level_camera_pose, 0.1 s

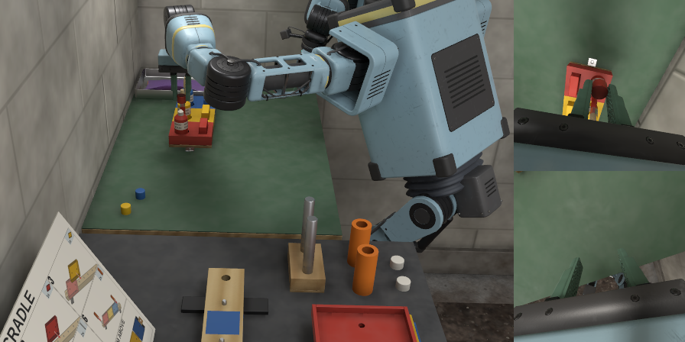R 142 757 1780, -26 97 4, 15 0 99, 54. L -177 731 1637, 0 100 -1, -100 0 0, 23. Base. Camera 898, 2 50 86, 100 -3 0
R535689695474597504515500599054 L456683659500600499400500500023 B500500500

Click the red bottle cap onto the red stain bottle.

L454682667499600500400499500000
